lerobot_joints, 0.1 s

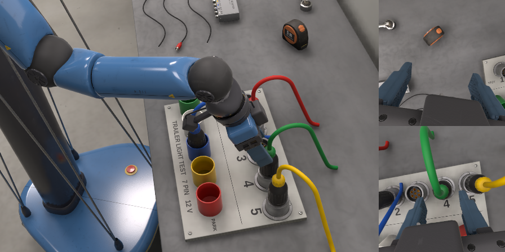R joints 4 19 82 10 -81 -27, 629 -214 131, 34 15 -93, 40 -92 0, 54. L joints 2 19 104 1 -109 -2, 571 233 239, 24 0 -97, 0 -100 0, 94. Torso joints 832. Base. Camera 737 -829 922, -25 61 -75, 96 26 -10
{"right_j1.pos": 3.9, "right_j2.pos": 19.1, "right_j3.pos": 81.5, "right_j4.pos": 10.1, "right_j5.pos": -81.0, "right_j6.pos": -27.3, "right_grip.pos": 57, "left_j1.pos": 2.2, "left_j2.pos": 18.6, "left_j3.pos": 104.4, "left_j4.pos": 0.5, "left_j5.pos": -109.0, "left_j6.pos": -2.2, "left_grip.pos": 100, "t1.pos": 832.4, "forward.pos": 0.0, "left.pos": 0.0, "turn_left.pos": 0.0}

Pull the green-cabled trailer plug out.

{"right_j1.pos": 3.5, "right_j2.pos": 20.4, "right_j3.pos": 75.9, "right_j4.pos": 10.1, "right_j5.pos": -76.5, "right_j6.pos": -27.6, "right_grip.pos": 57, "left_j1.pos": 2.2, "left_j2.pos": 18.6, "left_j3.pos": 104.3, "left_j4.pos": 0.5, "left_j5.pos": -109.0, "left_j6.pos": -2.2, "left_grip.pos": 100, "t1.pos": 832.4, "forward.pos": 0.2, "left.pos": 0.1, "turn_left.pos": 0.0}
